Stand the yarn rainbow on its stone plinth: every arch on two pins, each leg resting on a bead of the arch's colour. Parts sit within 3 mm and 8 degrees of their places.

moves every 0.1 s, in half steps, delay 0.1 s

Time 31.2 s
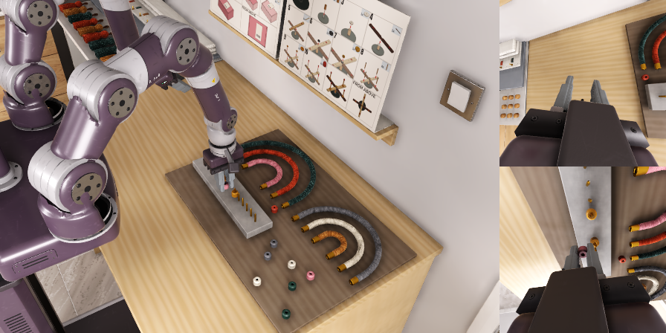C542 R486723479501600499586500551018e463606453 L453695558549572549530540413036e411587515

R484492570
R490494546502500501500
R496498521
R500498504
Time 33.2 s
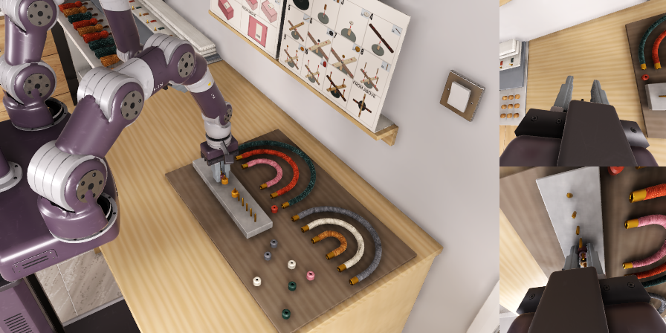C542 R483734493501600500586500551018e462619460 L453695558549572549529540413036e411587515

hold
R499498497500500500513
hold
hold
hold
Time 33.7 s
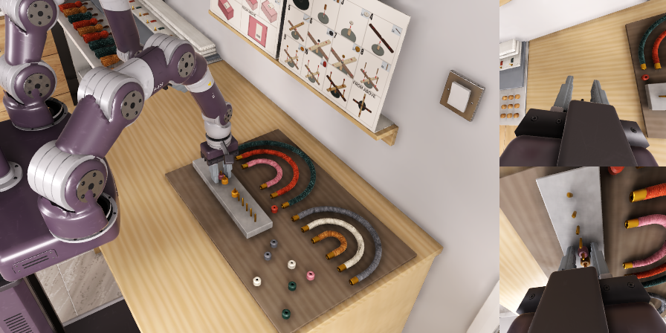C542 R483734493500600499586500551031e462619460 L453695558549572549529540413036e411587515

R498492499
R500480500
R505464492
R517450473
R531450454
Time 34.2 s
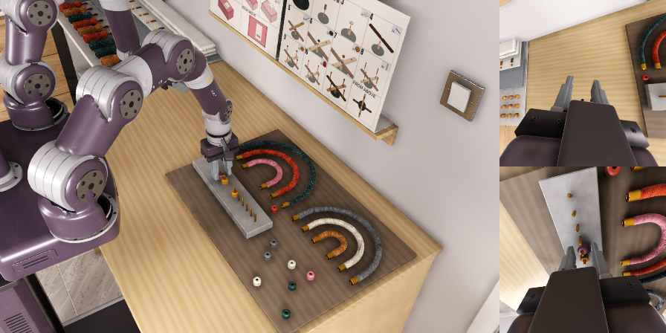C542 R484728492501600500586500551031e462612457 L453695559549572549529540413036e411587515

R545468432
R556486417
R560494412
R560498412
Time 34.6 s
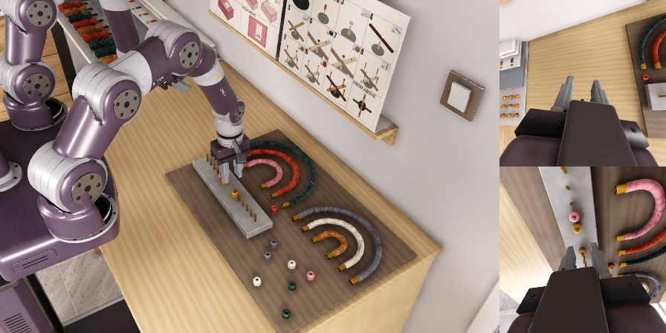C542 R494722477500600500586500551031e470606447 L453695558549572549529540413036e411587515

R560502412
R560504412
R560506412
R561508411
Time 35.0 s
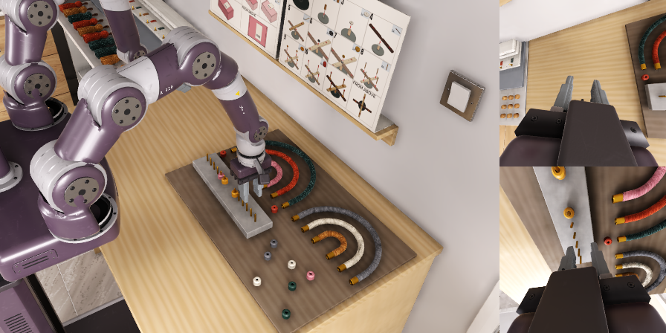C542 R507723459500600500586500551031e479606436 L453695558549572549529540413036e411587515

R561510411
R560512412
R558514414
R558516414
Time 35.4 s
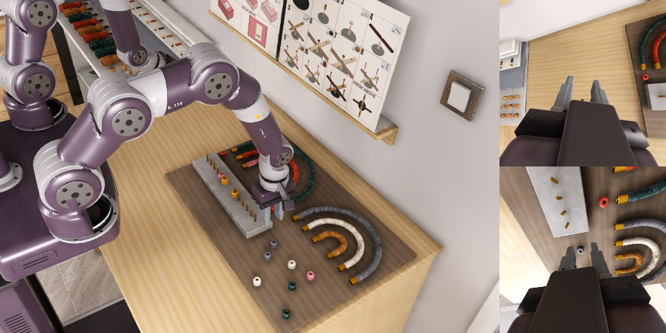C542 R520725440500600500586500551031e487610424 L454695558549572549529540413036e411587515

R558516414
R558518414
R556520417
R550518427
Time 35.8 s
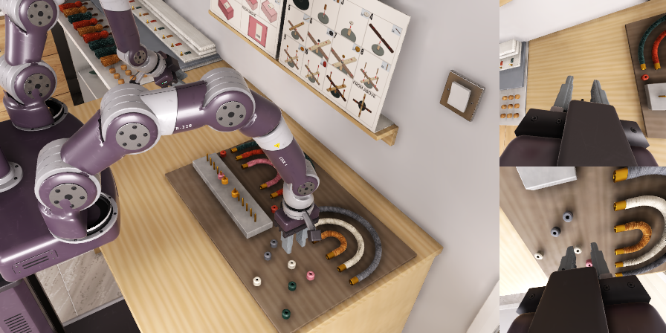C542 R533729422499600500586500551031e494616412 L454695558549572549529540413036e411587515

R535514448
R519508469
R508502486
hold
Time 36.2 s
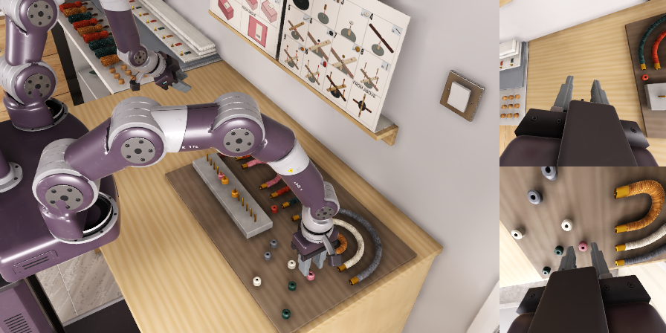C542 R540732412500600500586500551031e497620407 L454695558549572549529540413036e411587515

hold
hold
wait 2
R496498502
hold
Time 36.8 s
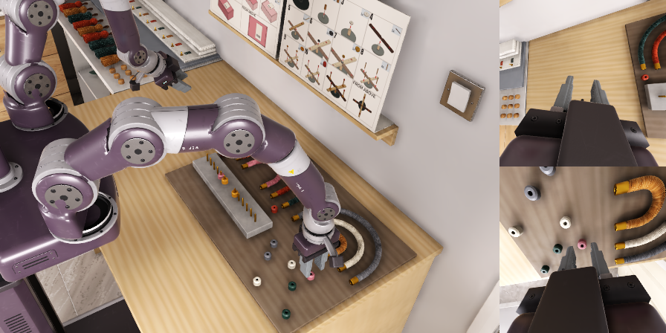C542 R540732412500600500586500551031e497620407 L454695558549572549529540413036e411587515

hold
hold
R499514497
R498528496
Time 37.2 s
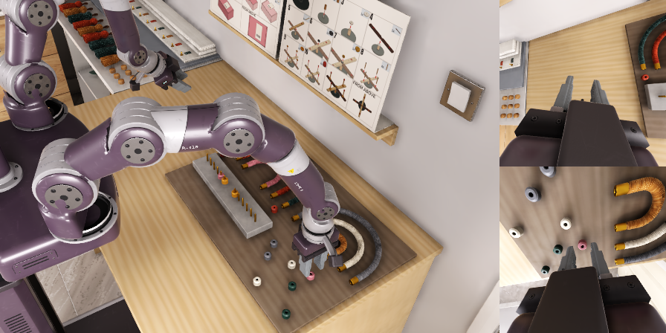C542 R540732412500600500586500551031e497621407 L454695558549572549529540413036e411587515

R498534496
R497530498
R498516499
R497504501
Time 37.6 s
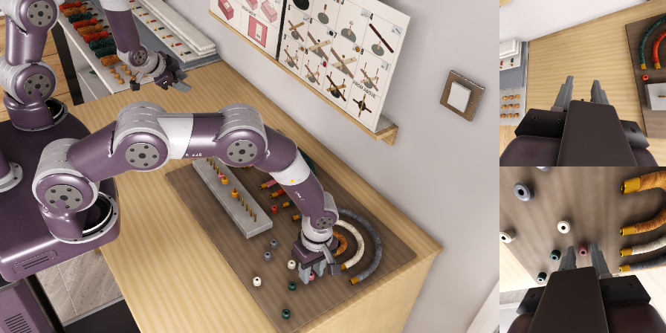C542 R540740412500600500586500551031e498627407 L454695558549572549529540413036e411587515

hold
R497498501500500500482
R498498499
hold
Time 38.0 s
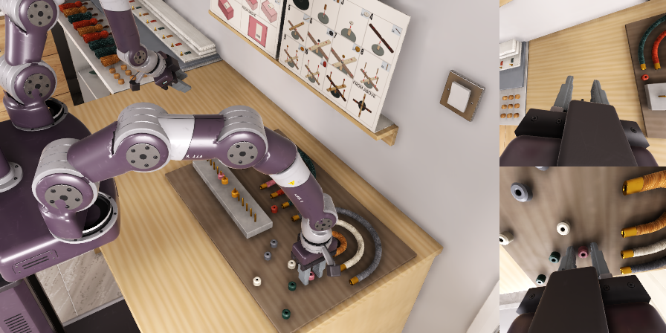C542 R540740412500600500586500551019e498627407 L454695558549572549529540413036e411587515

hold
hold
R498498499500500500494
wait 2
R497480501
R494462506
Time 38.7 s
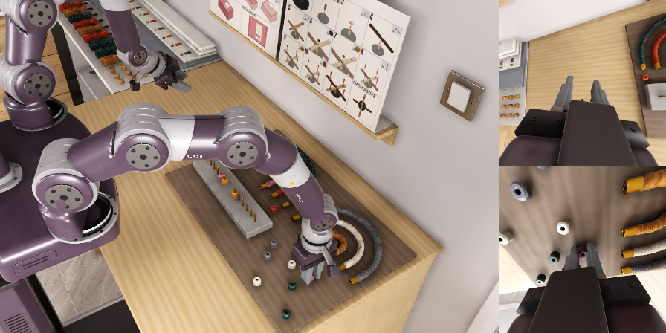C542 R540740412500600500586500551018e498626407 L454695558549572549529540413036e411587515

R475454532
R454454559500500500500
R442460577
R435470585
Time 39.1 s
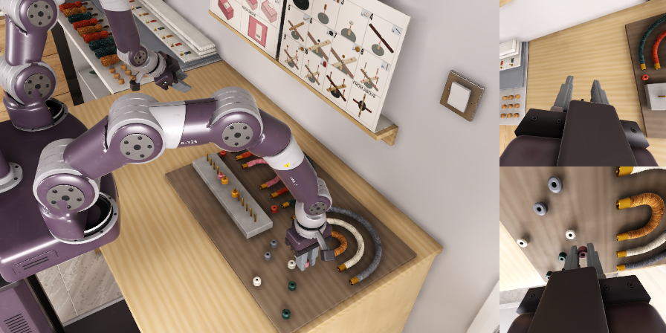C542 R534730420501600500586500551018e493615414 L454695558548572549529540413036e411587515

R433476588
R433480588
R433482588
R432482590
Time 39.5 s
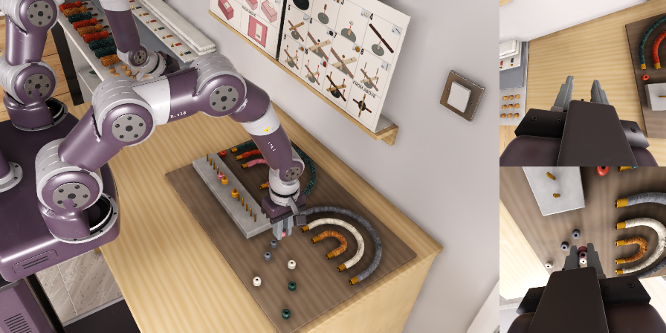C542 R520725439501600499586500551018e485608427 L454695558548572549529540413036e411587515

R432484590
R432488590
R433490588
R436492583
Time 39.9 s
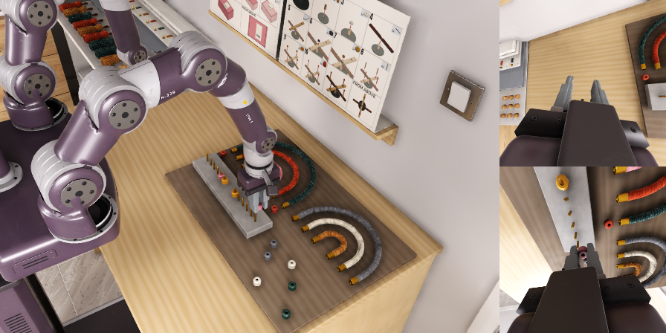C542 R506722458501600499586500551018e475605439 L453695558549572549529540413036e411587515

R451494564
R467496541
R484498518
R494498506
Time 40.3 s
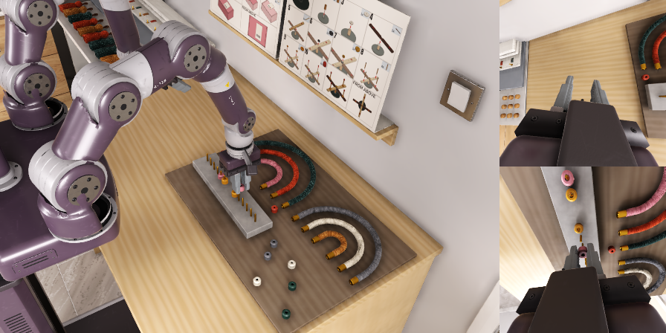C542 R496722471501600499586500551018e470605445 L453695558549572549529540413036e411587515

hold
hold
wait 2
R500498496
hold
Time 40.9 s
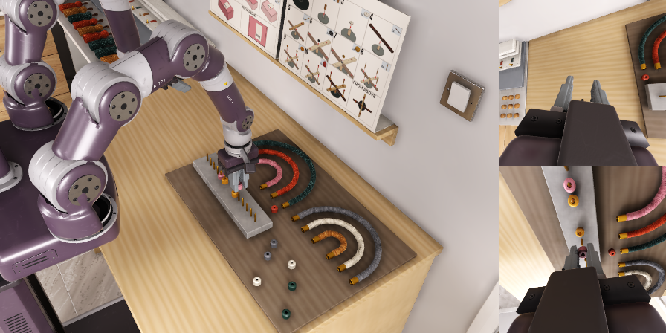C542 R496721471500600500586500551018e470605445 L453695558549572549529540413036e411587515

hold
hold
R497510498
R497520498
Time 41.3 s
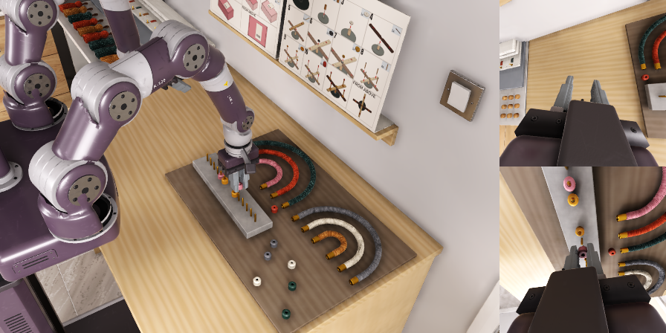C542 R496722471500600499586500551018e470606445 L453695558549572549529540413036e411587515

R498524499
R498524499
R497528498
R499530497
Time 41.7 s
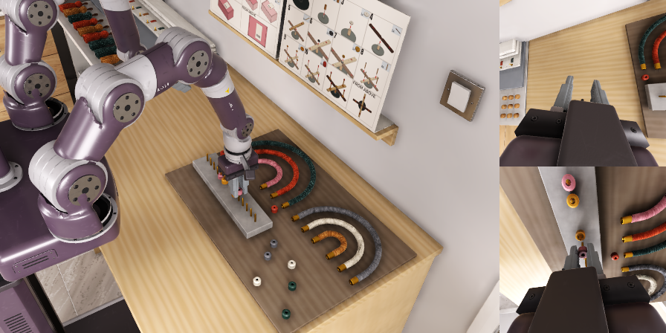C542 R496728471500600499586500551018e471610447 L453695558549572549529540413036e411587515

R499528497
R499524497
R498514499
hold
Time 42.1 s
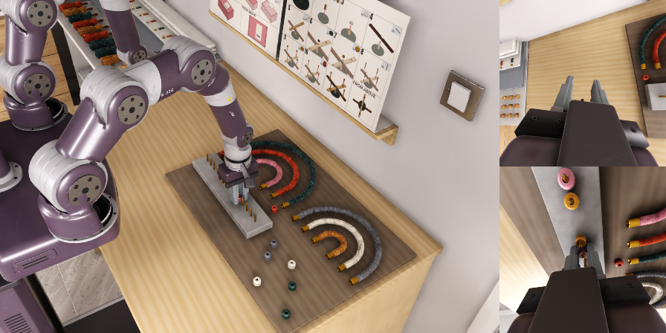C542 R496734471500600499586500551018e473615448 L453695558549572549529540413036e411587515

hold
R499500497
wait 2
R499500497500500500513
hold
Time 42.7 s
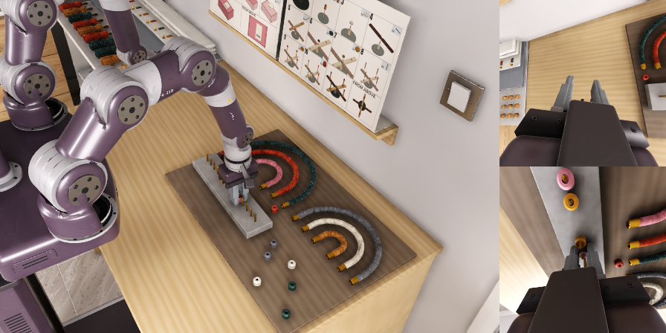C542 R496734471500600500586500551031e473615448 L453695558549572549529540413036e411587515

hold
hold
R498490499
R498476499
R504462490
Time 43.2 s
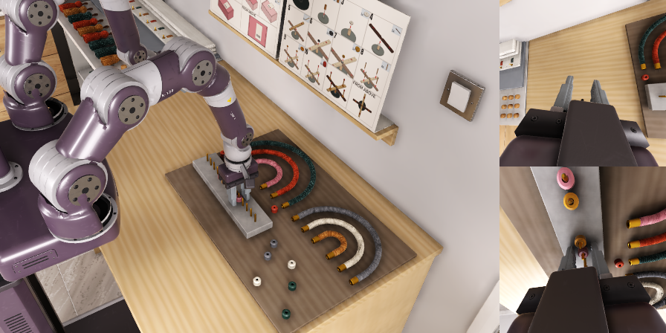C542 R496733471500600500586500551031e472613447 L453695558549572549529540413036e411587515

R514450473
R526456450
R539476430
R547494416
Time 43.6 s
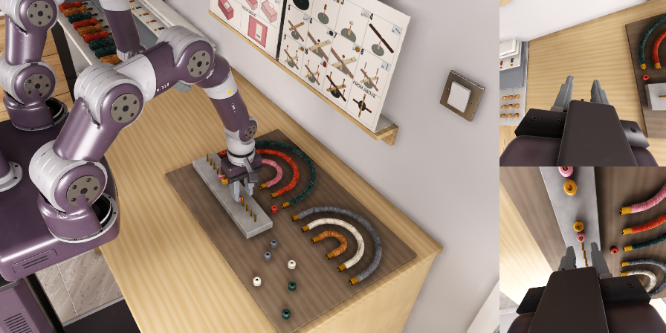C542 R500724463500600500586500551031e475606440 L453695558549572549529540413036e411587515

R551502414
R552508412
R552510412
R554514413
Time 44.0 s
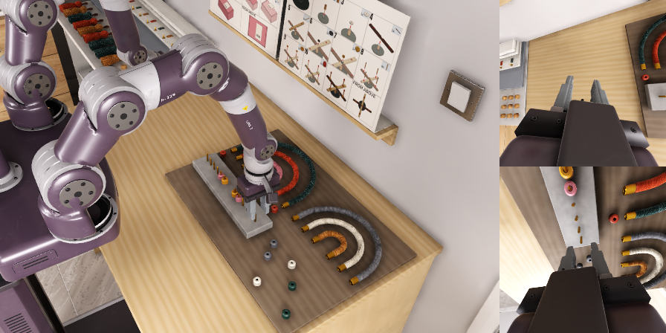C542 R511725445500600500586500551031e483607428 L454695558549572549529540413036e411587515

R555518416
R553520420
R552522424
R544522438
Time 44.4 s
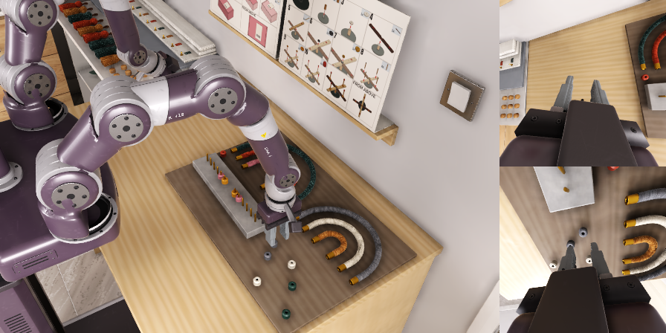C542 R523729428499600500586500551031e490612416 L454695558549572549529540413036e411587515

R529518457
R517510477
hold
hold
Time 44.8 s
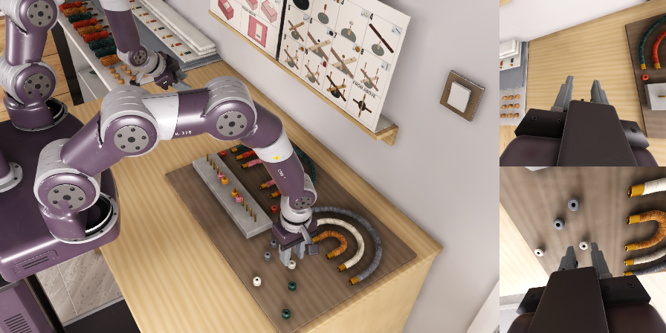C542 R529732420500600500586500551031e493616412 L454695558549572549529540413036e411587515

hold
hold
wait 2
R497498501
hold
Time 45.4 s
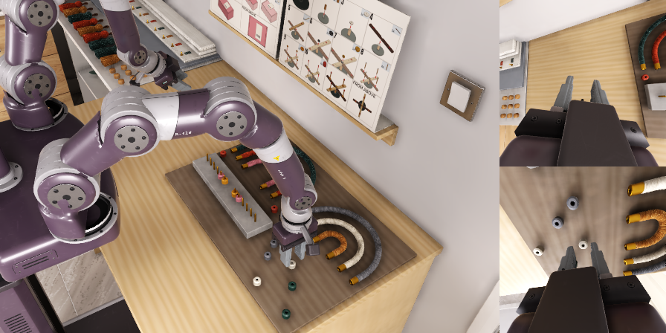C542 R529732420500600500586500551031e493616413 L454695558549572549529540413036e411587515

hold
hold
R500514500
R500528500
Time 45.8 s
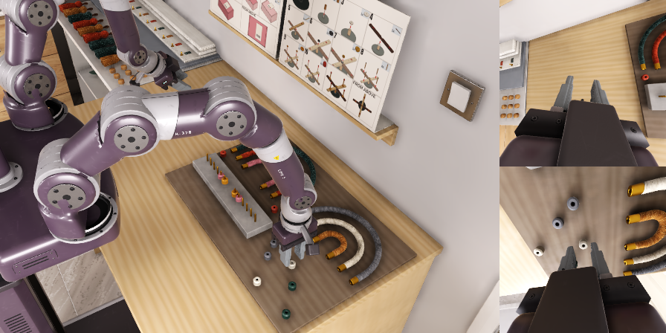C542 R529734420500600500586500551031e493617413 L453695558549572549529540413036e411587515

R500532500
R500530500
R498518499
hold
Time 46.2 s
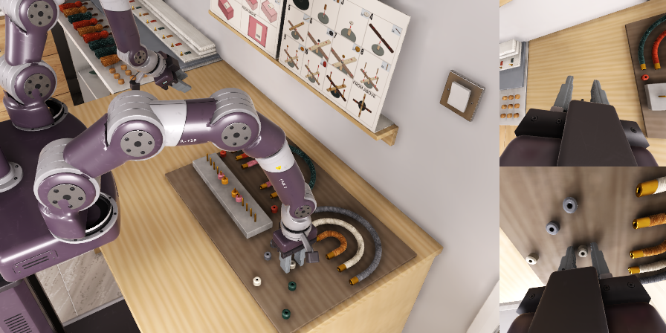C542 R529740420500600500586500551031e495622413 L454695558549572549529540413036e411587515

hold
R497496501501500498482
hold
hold
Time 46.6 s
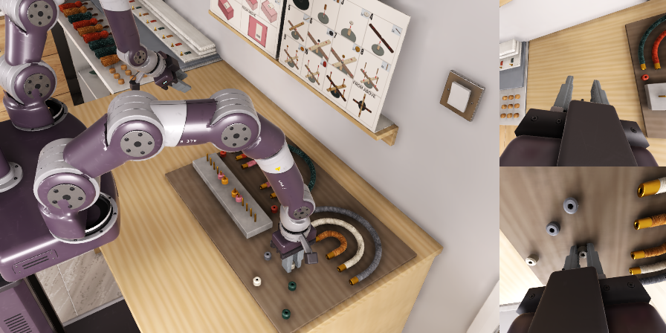C542 R529740420500600500586500551018e495622413 L454695558549572549529540413036e411587515

hold
R500498500498500499494
hold
R498498499500500500500
hold
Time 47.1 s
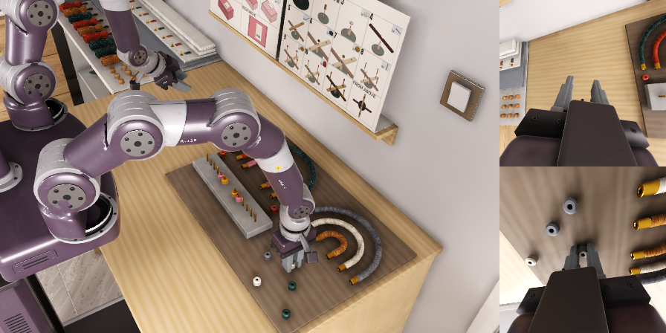C542 R529740420501600500586500551018e495622413 L454695558549572549529540413036e411587515

hold
R498484499
R495468504
R482454524
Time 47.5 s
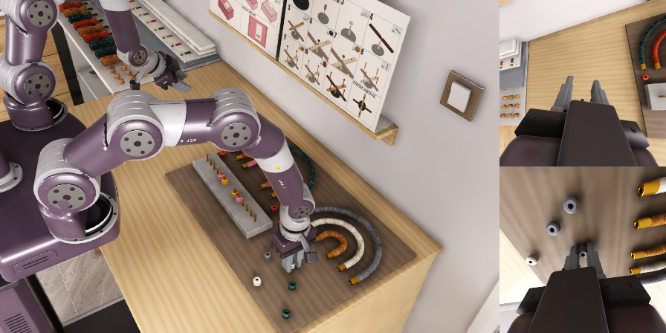C542 R529738420501600500586499551018e494619413 L454695558549572549529540413036e411587515

R465448549
R452454569
R446466579
R444472583
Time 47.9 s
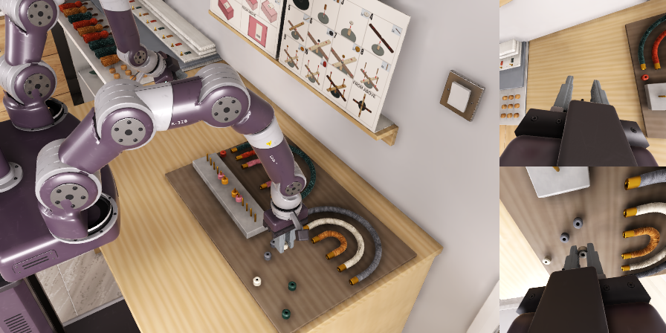C542 R521728432501600499586499551018e487609422 L453695558549572549530540413036e411587515

R443476584
R440480585
R440484585
R441486583
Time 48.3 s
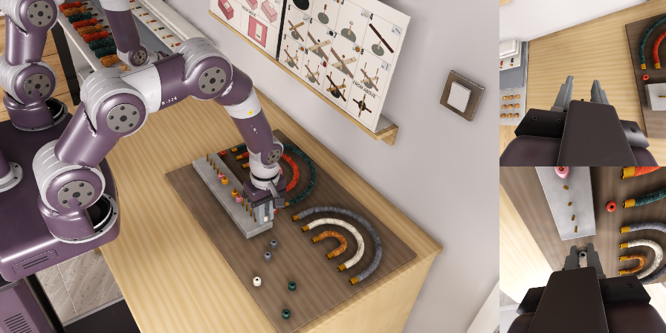C542 R509723450501600499586499551018e478605434 L454695558548572549529540413036e411587515

R446490579
R458494559
R472496537
R487498518
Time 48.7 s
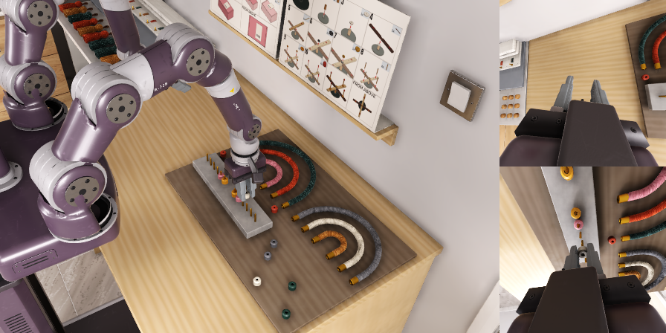C542 R500721465501600499586499551018e472604442 L453695558549572549529540413036e411587515

hold
R498500499502500501500
hold
hold
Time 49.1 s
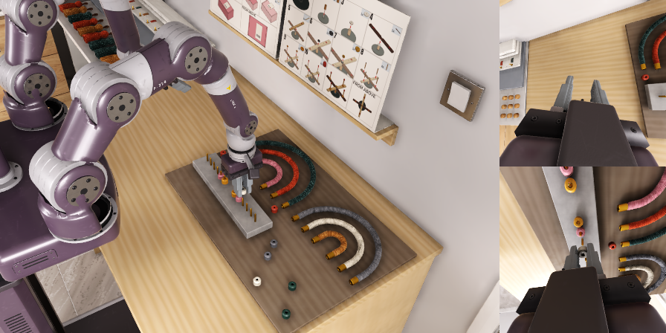C542 R499722466500600500586500551018e472605442 L453695558549572549529540413036e411587515

R499498497
hold
R499498497
R500498496
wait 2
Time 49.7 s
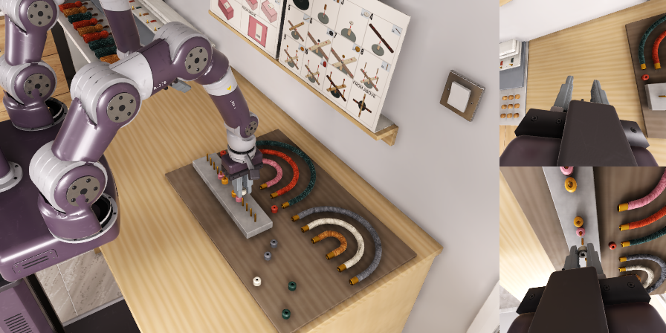C542 R499721466500600500586500551018e472604442 L453695558549572549529540413036e411587515

hold
R498510499
R498520499
R498524499
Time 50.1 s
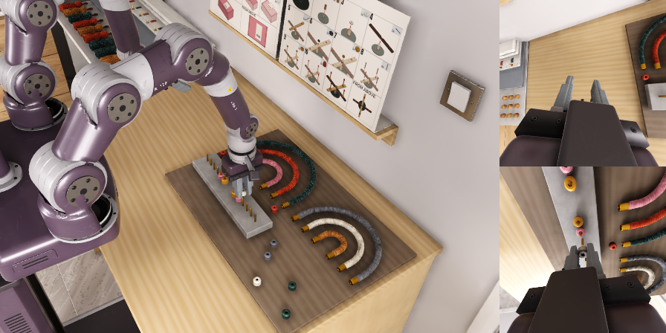C542 R499724466500600500586500551018e472606443 L453695558549572549529540413036e411587515

R498522499
R498526499
R499530497
R499530497
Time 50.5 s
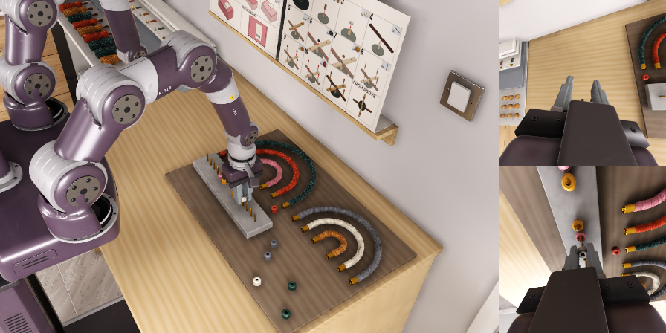C542 R499730466500600500586500551018e474611444 L453695558549572549529540413036e411587515

R498524499
R498514499
hold
hold
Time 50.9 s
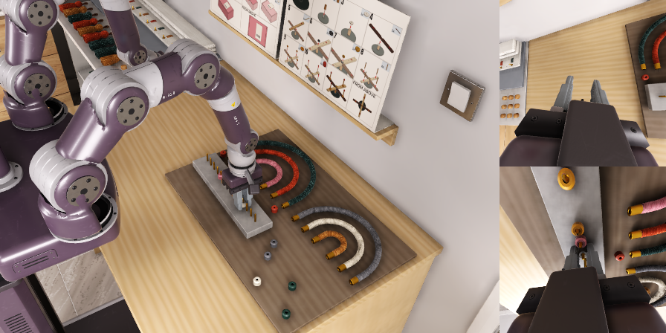C542 R499734466500600500586500551018e475614445 L453695558549572549529540413036e411587515

R499500497500500500513
hold
hold
hold
R498494499
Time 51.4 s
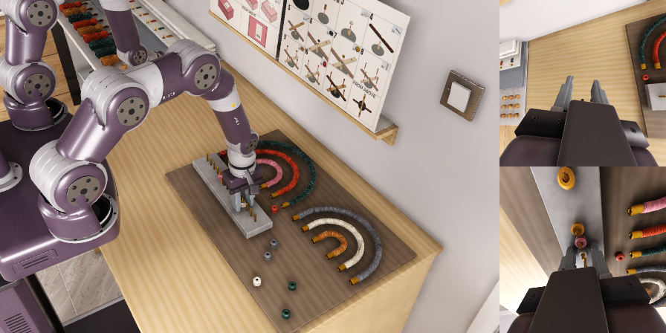C542 R499734466500600500586500551031e475614445 L454695558549572549529540413036e411587515

R498484499
R499470497
R501452487
R503444469
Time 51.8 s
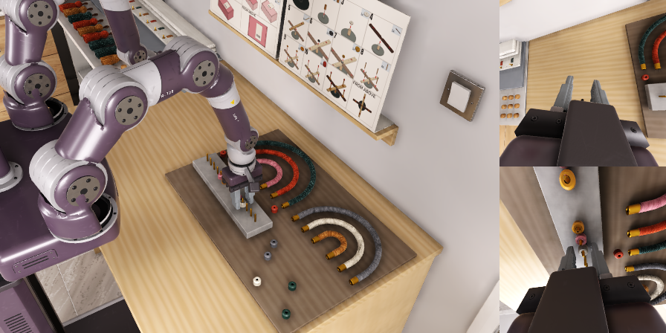C542 R499729465500600500586500551031e474609443 L453695558549572549529540413036e411587515

R508464439
R512488413
R515502401e531486451 Le500500500
R514508398
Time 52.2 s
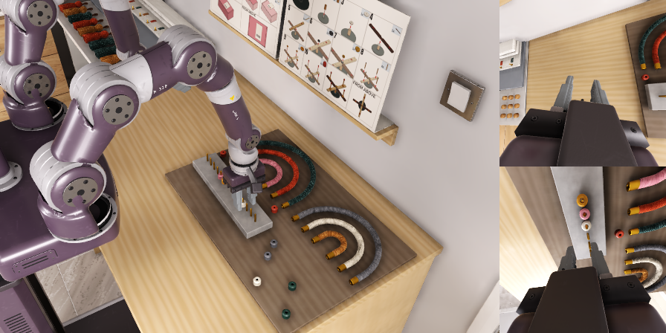C542 R501723451500600500586500551031e477603433 L453695558549572549529540413036e411587515

R514512398498500499500
R513514400
R514516402
R512520401
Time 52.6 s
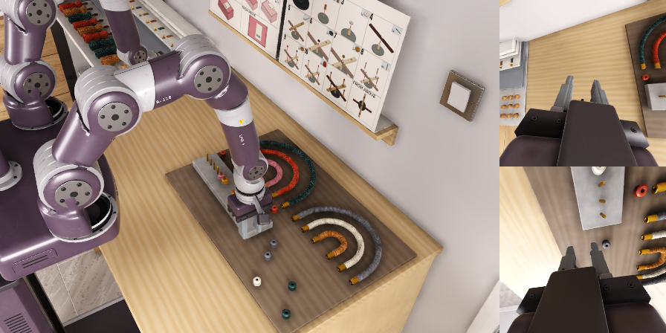C542 R504726430500600501586499551031e483603420 L453695558549572549529540413036e411587515

R513522404
R512522413
R510518435
R503514457
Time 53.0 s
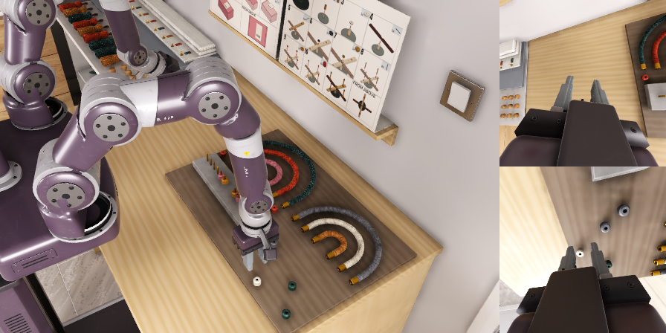C542 R507731411500600501586499551031e488607407 L454695558549572549529540413036e411587515

R500508481
R500502493
hold
hold
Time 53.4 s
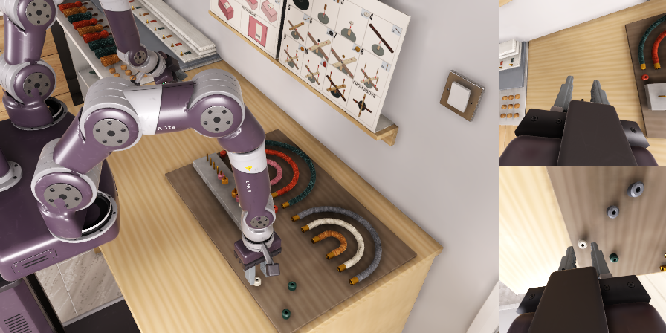C542 R508732407500600500586500551031e489608405 L454695558549572549529540413036e411587515

hold
hold
R497498501
R498498503
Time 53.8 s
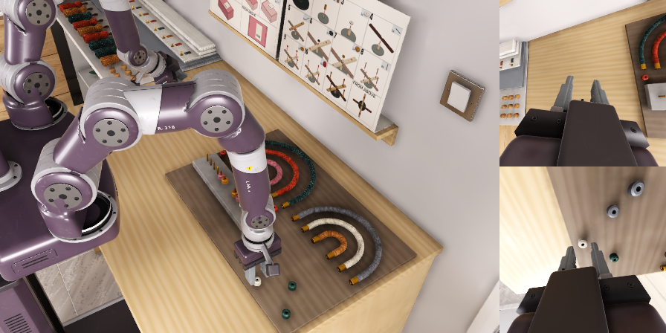C542 R508732407500600500586500551031e489608405 L454695558549572549529540413036e411587515

hold
hold
hold
R497514501 Le494504494
R496528502
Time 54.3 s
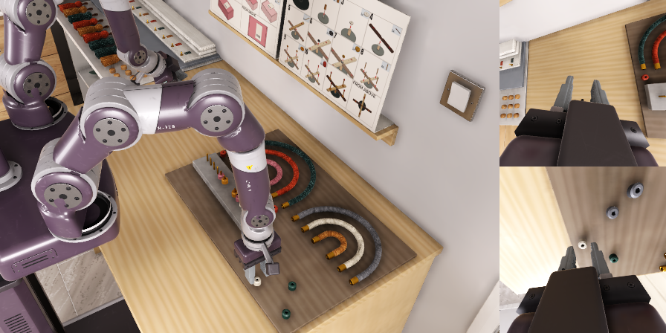C542 R508733408500600500586500551031e489609406 L454695558549572549529540413036e411587515

R497534501
R498530499
R498518499
hold
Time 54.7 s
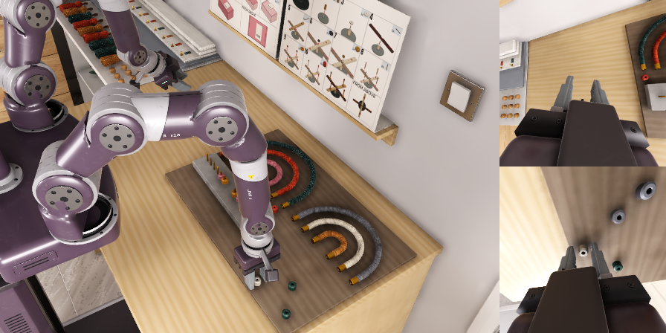C542 R507740408500600500586500551031e491615406 L454695558549572549529540413036e410587514

hold
R497498501500500500482
hold
hold
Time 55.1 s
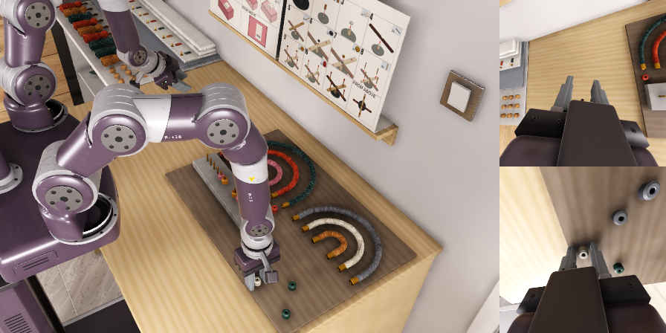C542 R507740408500600500586500551018e491615406 L454695558549572549529540413036e410587514

hold
hold
R498498499500500500495
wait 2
R498482499
R497466505
R486456529
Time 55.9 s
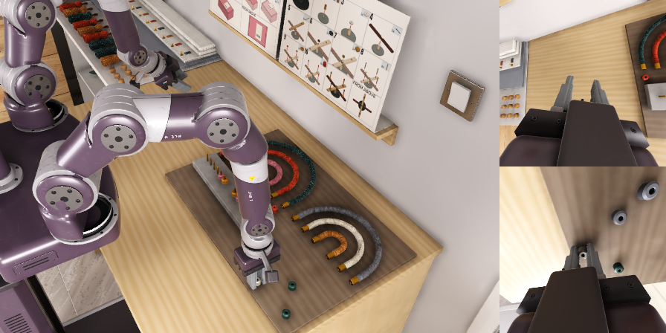C542 R507738408500600500586500551018e489612407 L454695558549572549529540413036e410587514

R477456559
R469466584
R465478598
R461484603
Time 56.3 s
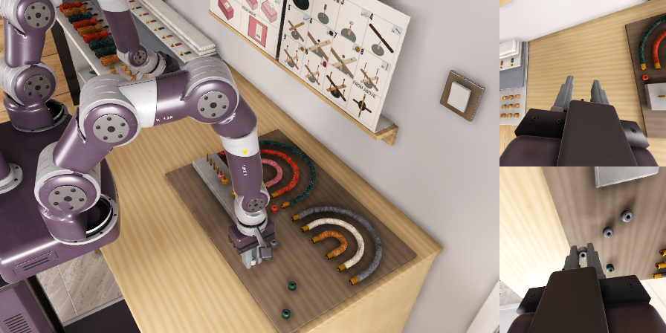C542 R502730422501600499586500551018e483605419 L453695558549572549530540413036e410587514

R461486603
R461486603
R464488603
R464490603
